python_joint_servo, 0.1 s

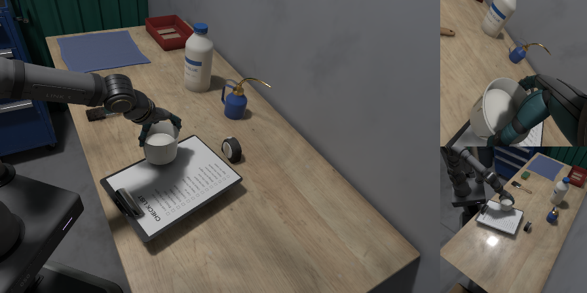R joints -39 2 6 111 17 32 -26, 342 341 140, -1 0 -100, 50 86 0, 81, tips 13 -14 101, 17 97 99, 3 94 104. Torso joints 516. Camera 608 -216 717, -12 70 -70, 96 27 11
arm.servo_j([-0.688, 0.031, 0.100, 1.939, 0.291, 0.564, -0.451])
arm.gripper.move(0.081)
arm.move_thumb(0.013, -0.014, 0.101)
arm.move_index(0.017, 0.097, 0.099)
arm.move_middle(0.003, 0.094, 0.104)
torso.move(0.516)

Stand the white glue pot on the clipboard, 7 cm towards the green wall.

arm.servo_j([-0.663, 0.078, 0.088, 1.917, 0.333, 0.548, -0.524])
arm.move_thumb(0.011, -0.003, 0.104)
arm.move_index(0.018, 0.090, 0.103)
arm.move_middle(0.004, 0.086, 0.105)
